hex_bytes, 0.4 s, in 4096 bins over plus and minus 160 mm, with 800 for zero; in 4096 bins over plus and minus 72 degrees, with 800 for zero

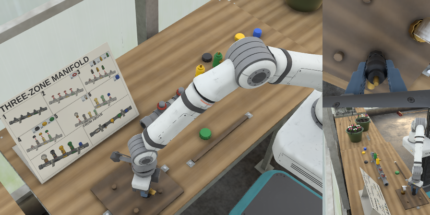R -51 1179 600, 1 100 0, 22 0 97, 31. Base. Camera 1228, 0 79 61, 100 0 0

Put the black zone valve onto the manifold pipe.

7C6A9A5B880080283AD09800800800
